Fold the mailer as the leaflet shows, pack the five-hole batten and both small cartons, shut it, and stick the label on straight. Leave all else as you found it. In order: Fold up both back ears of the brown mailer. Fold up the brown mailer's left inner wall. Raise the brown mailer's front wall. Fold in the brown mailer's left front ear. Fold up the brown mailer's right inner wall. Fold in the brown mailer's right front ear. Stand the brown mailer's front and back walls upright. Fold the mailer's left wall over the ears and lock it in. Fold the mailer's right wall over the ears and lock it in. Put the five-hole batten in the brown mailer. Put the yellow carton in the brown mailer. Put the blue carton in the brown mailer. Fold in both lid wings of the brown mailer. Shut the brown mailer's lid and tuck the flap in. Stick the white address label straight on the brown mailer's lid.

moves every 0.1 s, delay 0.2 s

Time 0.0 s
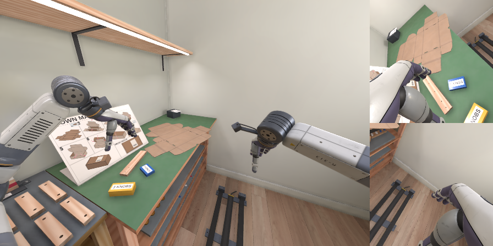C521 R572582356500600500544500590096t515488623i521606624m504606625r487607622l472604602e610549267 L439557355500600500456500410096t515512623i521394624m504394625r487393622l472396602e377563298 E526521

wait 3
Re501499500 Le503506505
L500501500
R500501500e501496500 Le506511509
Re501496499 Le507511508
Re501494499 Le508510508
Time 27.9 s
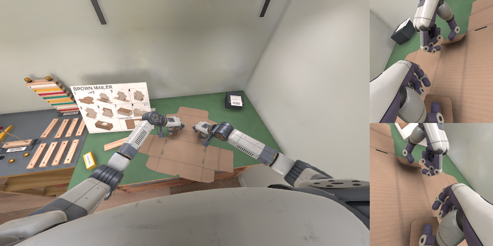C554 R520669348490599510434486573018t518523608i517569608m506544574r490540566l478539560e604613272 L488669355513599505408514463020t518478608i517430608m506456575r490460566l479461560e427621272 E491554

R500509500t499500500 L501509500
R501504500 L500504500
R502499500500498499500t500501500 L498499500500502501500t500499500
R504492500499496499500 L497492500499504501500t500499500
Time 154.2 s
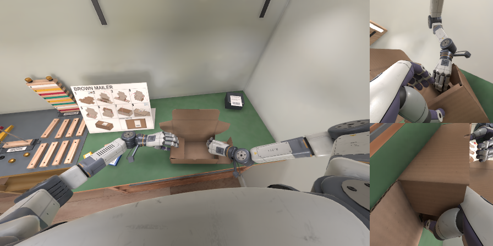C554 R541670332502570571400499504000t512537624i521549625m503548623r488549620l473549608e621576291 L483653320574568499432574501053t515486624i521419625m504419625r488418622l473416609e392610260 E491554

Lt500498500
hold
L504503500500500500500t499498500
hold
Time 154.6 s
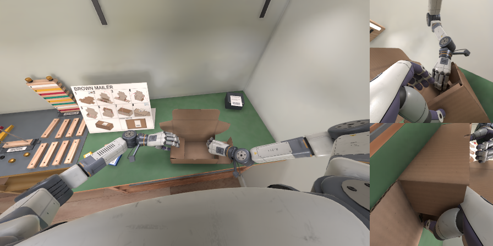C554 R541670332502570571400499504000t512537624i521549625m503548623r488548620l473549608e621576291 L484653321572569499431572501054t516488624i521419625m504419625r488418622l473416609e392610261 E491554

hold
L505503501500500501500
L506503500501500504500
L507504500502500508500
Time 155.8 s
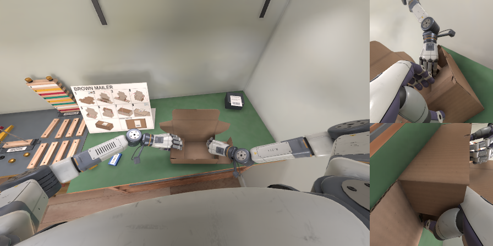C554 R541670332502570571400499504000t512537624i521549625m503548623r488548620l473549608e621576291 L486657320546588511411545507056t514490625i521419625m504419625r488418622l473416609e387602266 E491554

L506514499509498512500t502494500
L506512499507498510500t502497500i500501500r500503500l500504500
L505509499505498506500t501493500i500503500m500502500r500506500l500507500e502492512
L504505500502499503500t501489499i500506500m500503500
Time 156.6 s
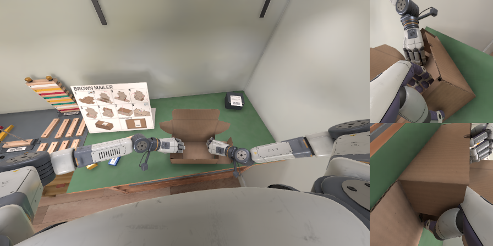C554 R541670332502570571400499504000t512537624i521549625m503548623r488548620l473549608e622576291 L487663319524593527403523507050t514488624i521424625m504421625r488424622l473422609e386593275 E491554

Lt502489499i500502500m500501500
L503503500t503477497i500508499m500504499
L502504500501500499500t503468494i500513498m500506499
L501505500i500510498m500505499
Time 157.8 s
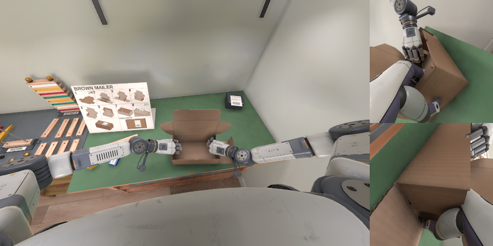C554 R542670332503570572400499504000t512536624i521548625m503548623r488548620l473548608e622576291 L484665319525592530403524508013t516468622i521443622m504437623r488435622l473432609e385594272 E491554

L502507502500501497500t502484495
L501508502500501496500t502485495
L502508502499501497500
L502508501499501498500t502484494i499509498m500506499r500505500l500506500
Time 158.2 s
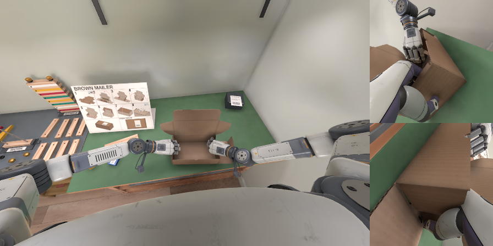C554 R542670332503570572400499504000t512536624i521549625m503548623r488548620l473548608e622576291 L482666320529591530404527510008t516462620i521442622m504437623r488435622l473432609e384596270 E491554

Lt502486495i499511497
Lt502487496
Lt503486495i500512496l500502499
hold
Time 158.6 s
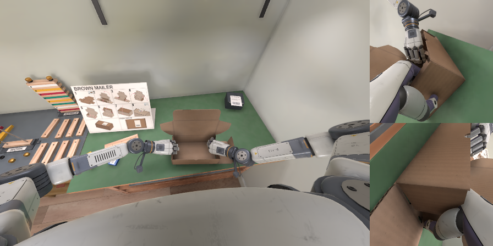C554 R542670332503570572400499504000t512536624i521549625m503548623r488548620l473548608e621576291 L482667320531590530405529510004t515460619i520442623m504441623r488439622l472437610e384598267 E491554

hold
L503508501t502489497i500509497m500501500l500501500
L503510501t502493499i500507498m501500500
L503513501t502495499m500499500
L503517500i500503499
L502519500499500500500t501496500
L501520499499499500500t501496500i500502500m500499501
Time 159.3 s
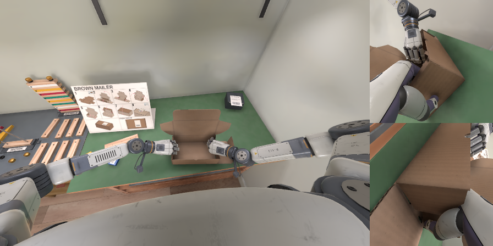C554 R542670332503570572400499504000t512536624i521549625m503548623r488548620l473548608e621576291 L482667320531590530405529510006t515461620i521442623m504440623r488440622l472438609e384598267 E491554

L500521498t502496500
L499521498i500502500
L498522498
L498522498
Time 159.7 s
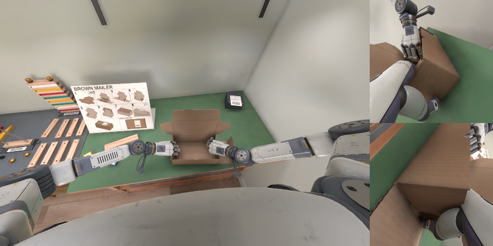C554 R541670332502570572400499504000t512537624i521549625m503548623r488548620l473548608e621576291 L482670320530591530405529508010t514465622i521441624m504439624r488440622l472438609e384600267 E491554

L497523498501501499500
L497523498501501499500t503494499
L497523498
Li500501499
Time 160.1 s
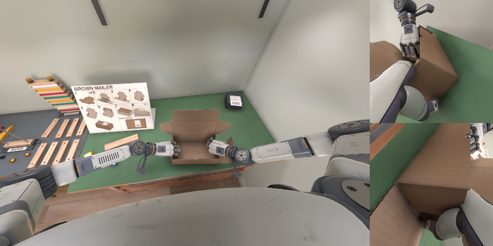C554 R541670333502570572400499504000t513537624i521549625m503548623r488548620l473548608e621576292 L482671320530591530405529507010t513465622i521441624m504439624r488440622l472438609e385600267 E491554

hold
hold
Lt503493499i499503500
Re499512494 Lt504481493i499510497m500504498l500501500
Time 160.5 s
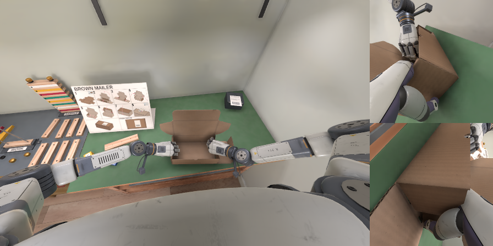C554 R541670333502570572400499504000t513537624i521549625m503548623r488548620l473548608e621576292 L482672320529591532404527508010t514464621i521440623m504439624r488440622l472438609e385600268 E491554

Re502517485 Lt506468484i499517493m500508496l500502500
R500515499e504521479 Lt506468483i500516493
Re504522477 Ll500501500
Re503521477 L499522496l501500500
Re502521477
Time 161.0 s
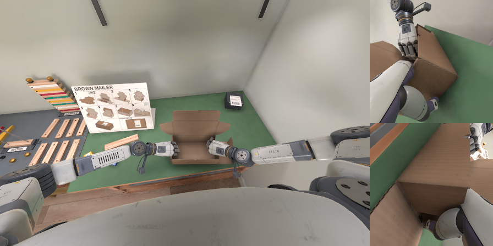C554 R541671332502570572400499504000t513537624i521549625m503548623r488548620l473548608e622579288 L481672321528590533404526509004t514463621i521444622m504443622r488440622l472439609e385600269 E491554

Re501521477
Re500521477
Re499521477
Re499521476
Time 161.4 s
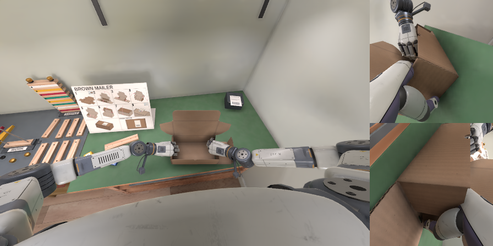C554 R541670332502570572400499504000t513537624i521549625m503548623r488548620l473548608e624583280 L481672321528590533404526510004t515463621i522444623m504443622r488440622l473439609e385599269 E491554

Re498522476
Re497522475
Re496522474
Re495523474
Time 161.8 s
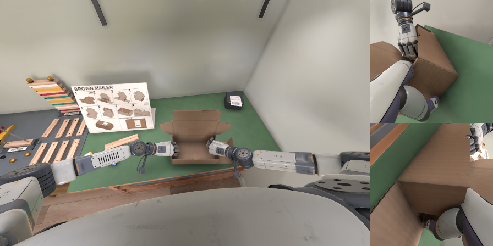C554 R541670332502570572400499504000t513537624i521549625m503548623r488548620l473548608e625587273 L481672321528590534404526510004t515463621i522444623m504443622r488440622l473439609e385599269 E491554

Re494523473
Re493523473
Re493522473
Re492522474
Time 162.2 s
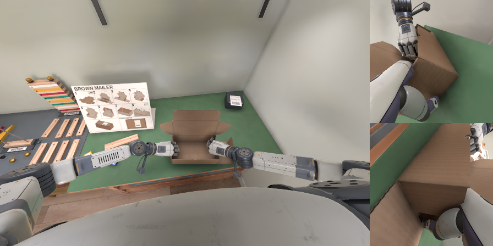C554 R542670332502570572400499504000t513537624i521549625m503548623r488548620l473548608e625591267 L481671321528590534404526510004t515463621i522444623m504443622r488440622l473439609e385599269 E491554

Re492522474
Re491522474
Re490521475
Re490520476
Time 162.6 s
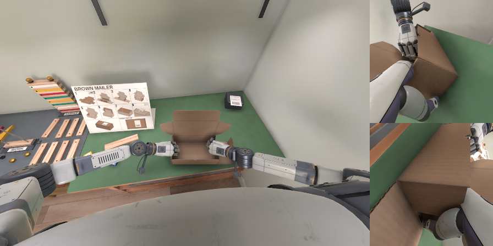C554 R541670332502570572400500504000t513537624i521549625m503548623r488548620l473548608e624595261 L481672321528590533404526510004t515463621i522444623m504443622r488440622l473439609e385599269 E491554

Re490520477
Re490520477
Re489519477
Re489518478
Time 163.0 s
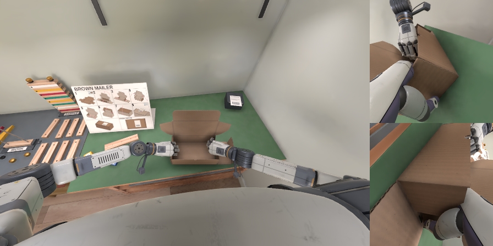C554 R541670332502570572400500504000t513537624i521549625m503548623r488548620l473548608e623597258 L481672321528590533404526510004t515463621i522444622m504443622r488440622l473439609e385599269 E491554

Rt506534483i498480490m501494497r500499500e489517480 Lt503476490i498510496m501503499
R500514502t502513496i499493497m501498499 L499521495t501491497i499504499m500501500
R500513502t500499500i500501500m500501500r500501500l500501500 L499519496t500501500i500499500m500499500r500499500l500499500
R500511502t500497500i500504500m500503500r500504500l500503500 L499516496t501503500i501497500m499497500r500496500l500496500
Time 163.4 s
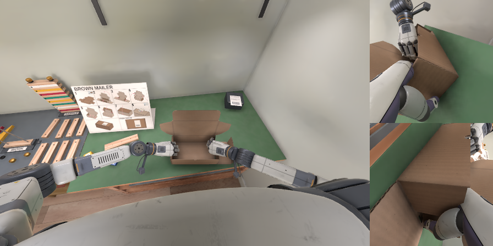C554 R541670332502570572400500503000t513537624i521549625m503548623r488548620l473548608e622600253 L481671321528590533404526510004t515463621i522444622m504443622r488440622l473439609e384599269 E491554

R501509502t500496499i500506500m499505500r500506500l499505500 L499513496t501505500i501495500m500495500r500494500e503511489
R501506501t502486500i500520501m500514501r500513501l499517501 L499509497t503510503i501490502m500492502r500492500l499490500e502507492
R501503501t503483500i500527500m499518502r499518502l499521501 L498504497t504512504i500487503m500492502l499490500e500504493
R500498500t503484499i501526498m500515502l500518501 L498498497t505514505i499488502m500494502l500493500
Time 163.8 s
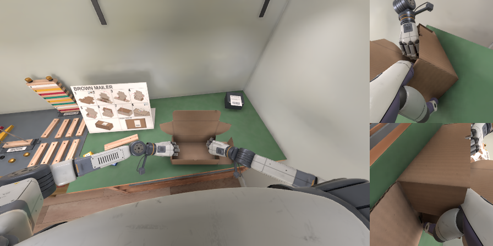C554 R541670331502570571400500503004t512532624i520551624m503551623r488551620l473551608e622600252 L482671319529591530404528507010t512465620i522441623m504440622r488436622l473435609e385600267 E491554

R499492499i501515498m501510501r499510501l499511500 L498490496t505516504i498491501l500499500
R499482498t500501500i500499501r500506500l500508500 L499479495t506515504i499496501
R500473497t499507501i500497502l500503500 L499468494t503507501i500504500
R501468496i500496501l500499500 L500462493500500500500t499497500m500499501l500501500
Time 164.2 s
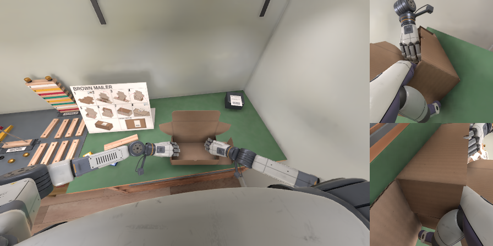C554 R541668330502569572400500503045t516515623i521579623m503570625r487569622l473573609e622600249 L481669318530591530405529508032t515475624i521426625m504432625r488431622l472427609e383598266 E491554

R502468494499500500500i500496500l500498500 L501462494499499500500t497493499
R504471493496499501500t500506499i500497500m500499500 L508468497496495500500i500502500
R506476492493499502500t501513497i500494499m500496499 L517477500493490500500
R510483491489498503500t500502500i500499500m500499500 L529487505490485500500e516518507
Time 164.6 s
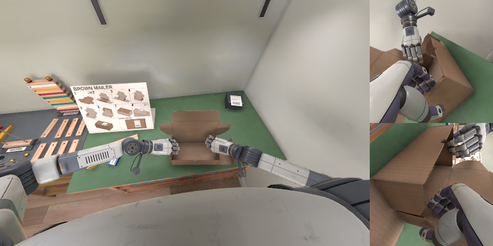C554 R542656329502569573400500503038t515521624i521575625m504572625r488573621l473575609e627593249 L481656315530591530405529508034t516479625i521430625m504431626r488430622l472428609e378590267 E491554

R513488489486498503500t500495501i500499500m500501500 L535495509487480500500e528539500
R515490488484497503500i500501501 L537499512486478500500e536547498
R515491487484498503500 L536500512486477501500
R514493490485498503500t500499500 L529501510489481501500
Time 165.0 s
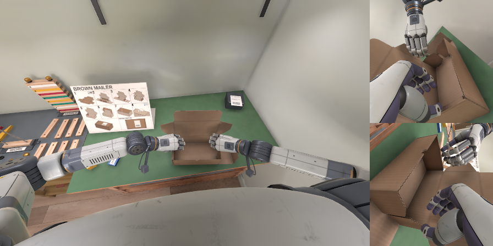C554 R545649325498578563400497501030t515526624i521572625m504570625r488573621l473574609e633578256 L490649316525594523405528487031t515476625i521431626m504431626r488430622l472428609e383594269 E491554

R514496493487499503500 L522504508492485500500
R514496495488499503500 L517506506494489500500
R515498496487499503500 L513510504495492500500
R516499498486498503500 L508514502497495500500
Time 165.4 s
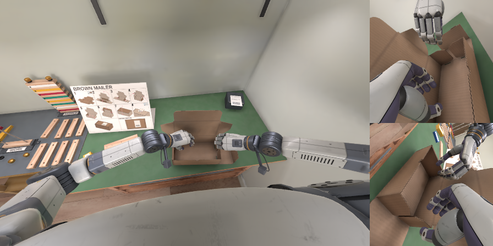C554 R550646320493588547400493499035t515522624i521572626m504571625r488573621l473574609e636562262 L502649320519597514412523459031t515476625i521431626m504431626r488430622l472428609e396608270 E491554

R517501499486498503500 L504519501
R520501500484498503500 L503521501499499500500
R526502501480497504500 L501527500
R528502501479497504500 L500529500
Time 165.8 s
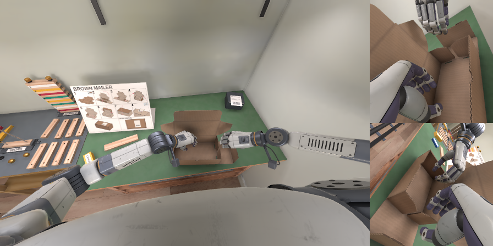C554 R557646318489595530401489499035t515522624i521572626m504571625r488573621l473574609e637557262 L505654321518598511415521451031t515476625i521431626m504431626r488430622l472428609e402613269 E491554

R523501501483498504500 L500525500
R515501500488499502500 L500516500
L500509499
R502501500498500500500
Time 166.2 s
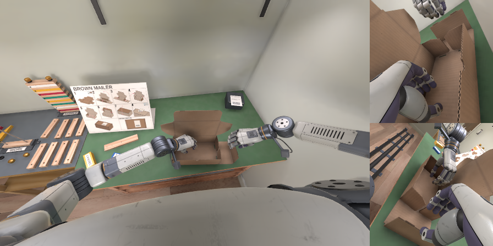C554 R566646317484598505401484499035t515522624i521572626m504571625r488573621l473574609e636558263 L506664321518598510416521451031t515476625i521431626m504431626r488430622l472428609e404615267 E491554

L500500500
hold
hold
hold
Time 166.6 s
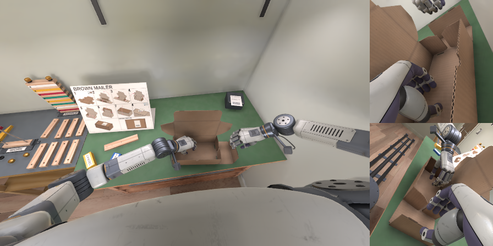C554 R568646317482598500402482499035t515522624i521572626m504571625r488573621l473574609e636560263 L506667321518598510416521451031t515476625i521431626m504431626r488430622l472428609e404616266 E491554

hold
L499500499
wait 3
R501505500 L502502500500499500500
R502511500500499500500 L504505499
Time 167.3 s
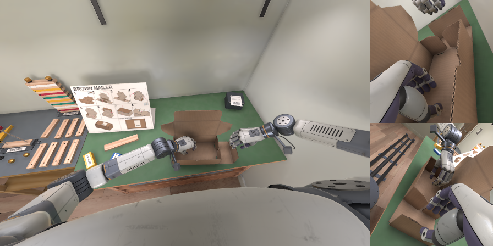C554 R568646317483598500402483499035t515522624i521572626m504571625r488573621l473574609e636560263 L506666321518598510416521451031t515476625i521431626m504431626r488430622l472428609e404615266 E491554

R502518499 L505509498
R502521499 L505511498
R502519500 L503511498
R501513500 L501509499
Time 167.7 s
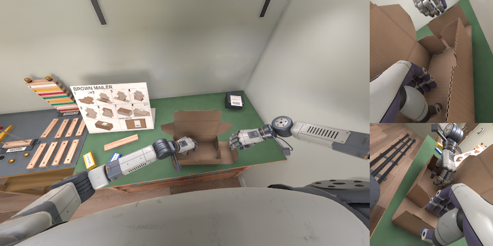C554 R569651317482598500402482498035t515522624i521572626m504571625r488573621l473574609e636562264 L507669320518598510416521450031t515476625i521431626m504431626r488430622l472428609e405617266 E491554

R501507500
hold
hold
L500507500t500503501
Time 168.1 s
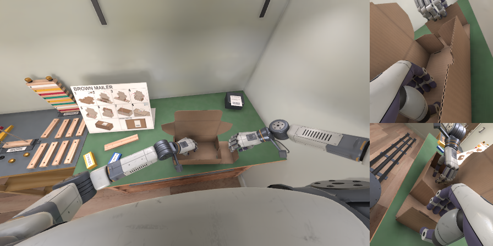C554 R569656317483598500402483498035t515522624i521572626m504571625r488573621l473574609e635566265 L508670321518598511416521450028t515474624i521431626m504431626r488430622l472428609e407617266 E491554

R500500501
Lt500504501
hold
R500500502 Lt501505501
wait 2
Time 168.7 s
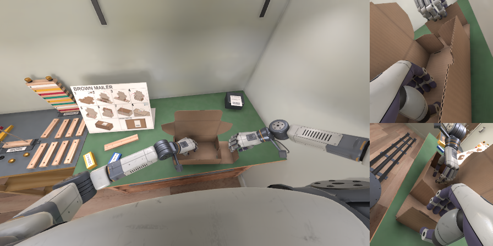C554 R569656317483598500402483498035t515522624i521572626m504571625r488573621l473574609e635566265 L508670321518598510416521450028t515474624i521431626m504431626r488430622l472428609e407617266 E491554

Lt501505501
hold
Lt501506501
R500502501t500505500i500494500m500496500r500496500l500495500
R500503501
R500506501i500494499m500496500r500496500l500495500 Lt500506501
R500509501t500504500i500494499m500496500r500496500l500495500
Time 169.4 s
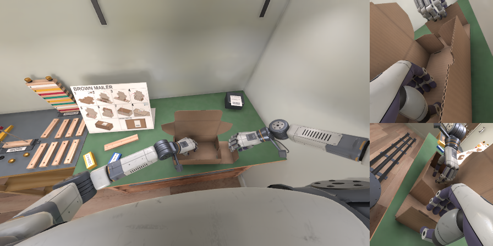C554 R569656318483598500402483498030t515524624i521569626m504569625r488571621l473572609e635566265 L508670321518598511416521450029t515475624i521431626m504431626r488430622l472428609e407617266 E491554

R500510501i500495500m500496500r500496500l500495500 Lt500507502
R500508501t500504500m500496500r500496500l500495500
R500506500t500504500i500496500m500496500r500496500l500495500
Rt500504500i500495500m500496500r500496500l500495500
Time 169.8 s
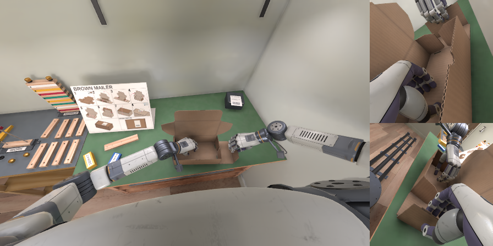C554 R569659318483598500402483498018t515529624i521562625m504564625r488565621l473565609e634569265 L508670321518598511416521450029t515475625i521431626m504431626r488430622l472428609e407617266 E491554

Rt500504500i500495500m500496500r500496500l500495500 Lt501508501
Rt500504500i500495500m500496500r500496500l500495500
Rt500504500i500495500m500496500r500496500l500495500
Rt500504500i500495500m500496500r500496500l500495500
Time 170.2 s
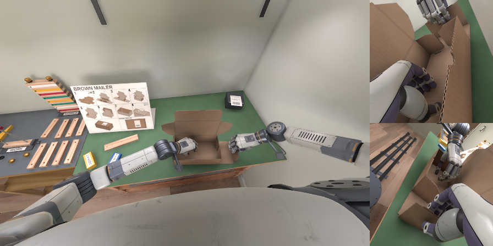C554 R569660318483598500402483498009t515534624i521557625m504559625r488561621l473559609e634569265 L508670321518598511416521450029t515475625i521431626m504431626r488430622l472428609e407617266 E491554

Rt500504500i500496500m500496500r500496500l500496500
R500500501t500501500m500495500r500495500 Lt500508500
R499497501500500498500t500500499i500499499m500495500r500495500l500499500
R496493501500500495500t501518493i499490496m500498498r500493500l500499499
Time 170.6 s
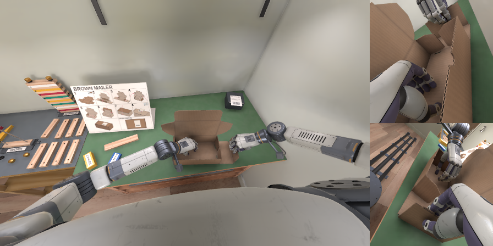C554 R569660318483598500402483498002t515537625i521552626m504554625r488555621l473554610e634569265 L508670321518598511416521450030t515475625i521431626m504431626r488430622l472428609e407617266 E491554

R492488500500500491500t504534484i498483492m501495496l500498499
R488484500500500488500t506544474i498477488m501491494r501494497
R484482500500500485500t506542475r502492496
R480482500500500483500i496477487l501498499
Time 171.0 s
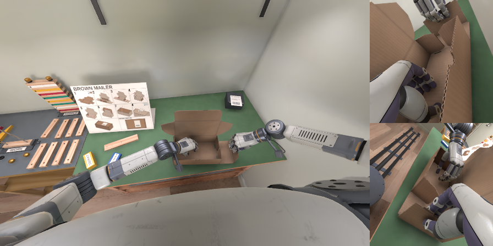C554 R567657317491600500400491498000t516539624i523550625m504552624r487551623l473553609e634567266 L508670321518598511416521450030t515476624i521431626m504431626r488430622l472428609e407617266 E491554

R478484501500500482500i497476487l501497499 Lt501508502
R476486501500501483500
R479489501501501485500
R483492501501501489500
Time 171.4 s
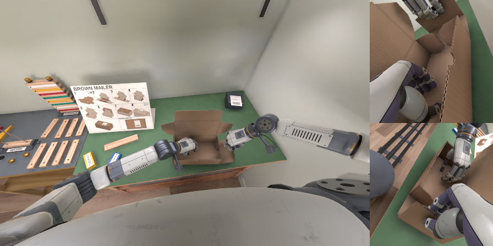C554 R561650317514599500401514497000t516539624i521551625m504552624r488551622l473553609e633568269 L508670321518598511416521450030t515476624i521431626m504431626r488430622l472428609e407617266 E491554

R489495502500501493500
hold
hold
hold
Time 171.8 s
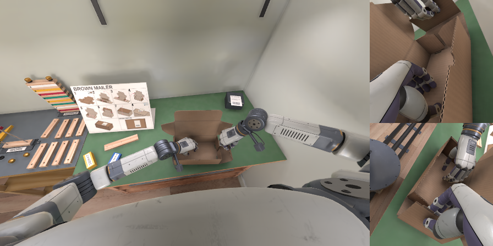C554 R556647317528596500404528497000t516539624i521551625m504552624r488551622l473553609e630574275 L508670321518598511416521450030t515476624i521431626m504431626r488430622l472428609e407617266 E491554

R501501502500501502500t504532484i498482491m500494497r500494497l501498499
R501502502500501503500t501512496i499494498m500498499r500498499l500499500
R503503502500501506500t500499500i500501500m500501500r500501500l500501500
R504503502500501507500t500497500i501503500m500503500r501503500l500502500
R505503502500501508500t500496500i500505500m500505500r501505500l498506500
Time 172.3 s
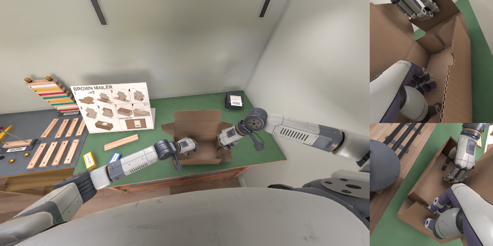C554 R556647317527596500404527498000t515539624i521551625m504552624r487552622l473554609e630574275 L508670321518598511416521450030t515476624i521431626m504431626r488430622l472428609e407617266 E491554

R505503502500500509500t500485499i501519499m500515500r501516500l500518500
R506504502500500510500t500470499i500529500m500527501r500527500l500526500
R508505502500501511500t500465499i500535500m500531501r500531500l500530499
R509506502500501513500t500467499i499533500m500533502r499537499l500526495 Lt501507502
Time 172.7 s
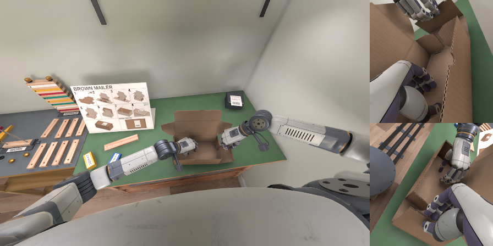C554 R557648318517599500401517498013t515531624i521559625m504559624r489559622l471562610e632571272 L508670321518598511416521450030t515476624i521431626m504431626r488430622l472428609e407617266 E491554

R510506501500501514500t499479499m500526500r499525499l501518494
R510506501500502514500i500511498m500516499r499515498l500512494
R510506501499502514500i500504499r500505499
R509507501499502514500i500503499 Lt501508501
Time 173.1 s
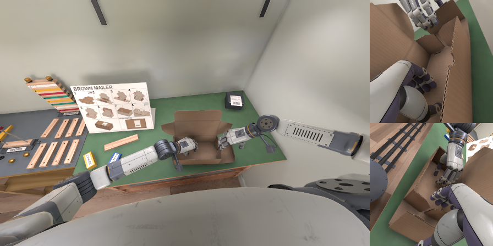C554 R560650318500600500400500499095t515491624i521601626m504599627r488602623l473595607e634568268 L508669321518598511416521450030t515475625i521431626m504431626r488430622l472428609e407617266 E491554

R508507501500501514500
R507506501501501513500
R506506502501501513500 Lt501508500
R504506502500502513500
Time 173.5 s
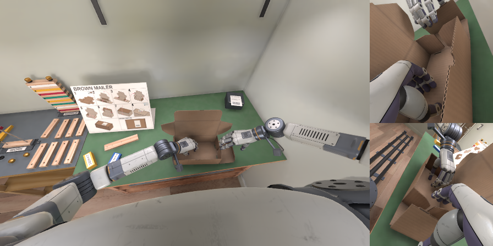C554 R562652318481598500402481502096t515488623i521605624m504606625r488607621l472602604e635567265 L508669321518598511416521450030t515475625i521431626m504431626r488430622l472428609e407617266 E491554

R504506502500502513500
R503506501500501512500
R504506501501501512500
R502506500500501512500
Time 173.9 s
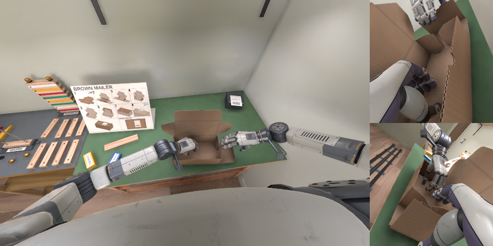C554 R564654319464593502407464504096t515488623i521606624m504606625r488607621l472602604e634570264 L508670321518598511416521450030t515476624i521431626m504431626r488430622l472428609e407617266 E491554

R503506500500501511500
R501507501500501510500e494521494
R501507501501501509500e493523493
R500508500501501508500e493522493
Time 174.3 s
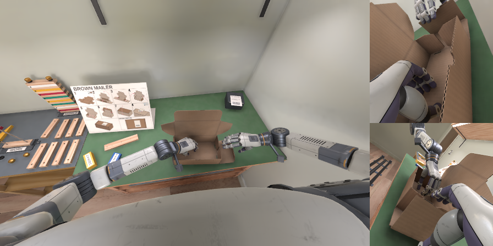C554 R564656319450586503414450505096t515488623i521606624m504606625r488607621l472602604e633576263 L508670321518598511416521450030t515476624i521431626m504431626r488430622l472428609e407617266 E491554

R501508500500500508500e492520495
R501508501500500508500e491521496 Lt501507502
R500507501500501508500e491520496
R499507501500501507500e491519496
